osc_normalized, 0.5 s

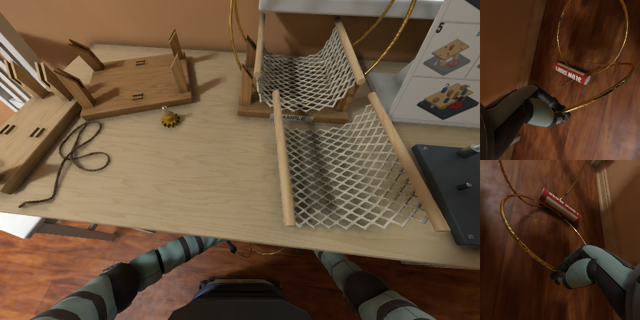R 416 -272 156, -26 -35 -90, 71 56 -43, 0, tips 11 43 102, 17 39 104, 4 40 105. L 416 84 259, -30 40 -87, -78 42 46, 0, tips 10 -42 103, 19 -40 105, 3 -43 106. Base. Head 0 32. Camera 324 0 1064, 49 0 -87, 0 -100 0

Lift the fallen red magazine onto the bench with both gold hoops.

[0.008, -0.037, 0.002, 0.000, 0.000, 0.000, 1.00, -0.006, 0.001, 0.006, 0.000, 0.000, 0.000, 0.000, 0.000, 0.000, 0.056, -0.102, 0.038, -0.001, 0.008, 0.104, 1.00, 0.000, 0.000, 0.000, 0.000, 0.000, 0.000, 0.000, 0.000, 0.000, 0.000, 0.000, 0.000, 0.000, 0.000]
